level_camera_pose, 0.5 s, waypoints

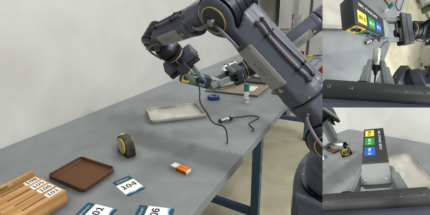R 182 262 1059, -94 35 -2, -2 -2 100, 56. L 111 214 948, 59 70 41, 80 -57 -18, 18. Camera 1229, -2 31 95, 100 7 0
R545565515406535498498498600056 L528554487559570541580443482018

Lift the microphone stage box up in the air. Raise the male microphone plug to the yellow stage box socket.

R562558518404525509510500600046 L534545498563564544573432493000
